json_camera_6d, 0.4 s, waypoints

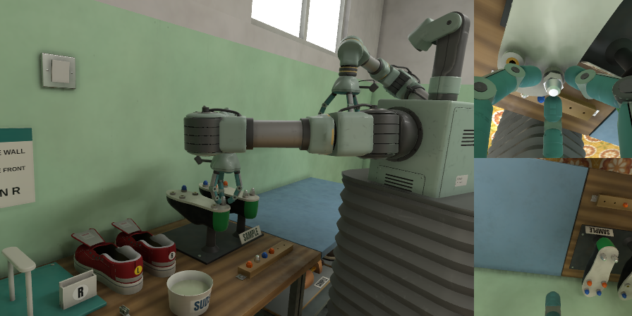R 369 -133 1124, -6 98 17, -86 4 -51, 142, tips 0 -82 147, 71 41 147, -71 41 147. L -42 127 1013, -6 98 17, -30 -18 94, 25, tips 0 21 147, 18 -10 147, -18 -10 146. Base. Camera 483, 6 -98 -17
{"right": {"position": [0.369, -0.133, 1.124], "rotation": [0.505, 0.178, -0.845, -0.861, 0.036, -0.507], "gripper": 0.142, "thumb": [0.000, -0.082, 0.147], "index": [0.071, 0.041, 0.147], "middle": [-0.071, 0.041, 0.147]}, "left": {"position": [-0.042, 0.127, 1.013], "rotation": [-0.951, -0.002, -0.310, -0.304, -0.182, 0.935], "gripper": 0.025, "thumb": [0.000, 0.021, 0.147], "index": [0.018, -0.010, 0.147], "middle": [-0.018, -0.010, 0.146]}, "base": [0.000, 0.000, 0.000]}

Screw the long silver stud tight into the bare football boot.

{"right": {"position": [0.369, -0.133, 1.124], "rotation": [0.505, 0.179, -0.845, -0.861, 0.035, -0.507], "gripper": 0.142, "thumb": [0.000, -0.082, 0.147], "index": [0.071, 0.041, 0.147], "middle": [-0.071, 0.041, 0.147]}, "left": {"position": [-0.042, 0.127, 1.013], "rotation": [-0.258, 0.148, -0.955, -0.964, -0.101, 0.245], "gripper": 0.026, "thumb": [0.000, 0.020, 0.147], "index": [0.018, -0.010, 0.147], "middle": [-0.018, -0.010, 0.146]}, "base": [0.000, 0.000, 0.000]}
